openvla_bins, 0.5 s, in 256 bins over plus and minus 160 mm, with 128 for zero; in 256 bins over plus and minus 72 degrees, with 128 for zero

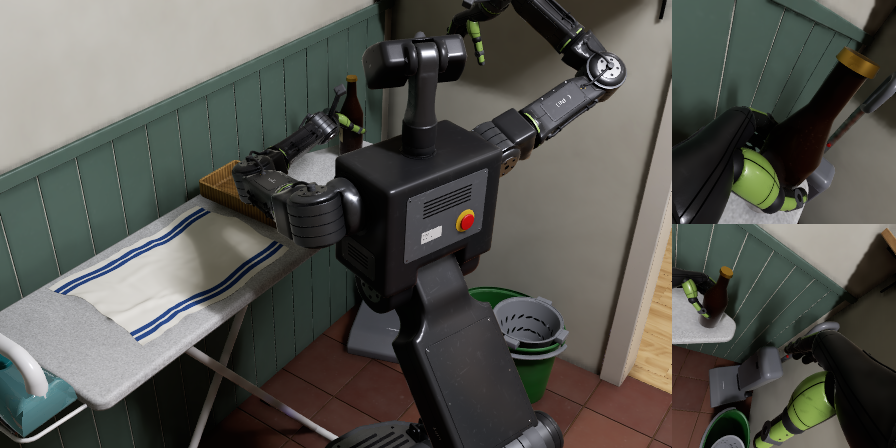R 314 -419 1994, 0 84 55, -58 -45 68, 96, tips 15 -12 123, 21 106 124, 4 106 125, -13 107 122, -28 104 102. L 44 -265 2179, 70 14 70, 58 44 -68, 61, tips 15 -8 125, 21 -84 125, 4 -84 125, -12 -84 122, -28 -85 109. Base. Camera 1947, 0 -83 -55

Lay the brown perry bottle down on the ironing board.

128 128 128 128 128 128 255 128 128 128 128 128 128 128 128 128 128 128 128 128 128 128 128 128 128 128 128 128 116 128 123 128 128 129 128 128 126 128 128 126 128 128 131 128 128 128 128
